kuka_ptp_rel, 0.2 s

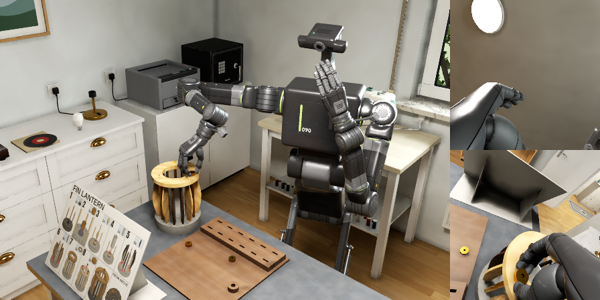R joints 109 84 -107 133 56 -90 91, 367 -387 1079, 1 1 -100, 75 -66 0, 17, tips 14 30 124, 24 62 125, 6 63 126, -10 43 56, -22 42 51. L joints 28 -2 -18 136 -60 25 -168, 220 38 1453, -58 -62 53, -65 -4 -76, 96, tips 15 12 123, 21 -106 124, 4 -106 125, -13 -107 122, -28 -104 102. Torso joints 381. Base. Camera 1668 295 1885, -83 -35 -44, -39 92 0

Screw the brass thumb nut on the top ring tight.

R: PTP_REL {A1 -0.46, A2 -7.55, A3 -0.49, A4 -4.03, A5 5.70, A6 -10.85, A7 20.40}
R: GRIP(2.5)
L: PTP_REL {A1 0.02, A2 0.03, A3 -0.10, A4 0.06, A5 -0.09, A6 -0.09, A7 0.03}
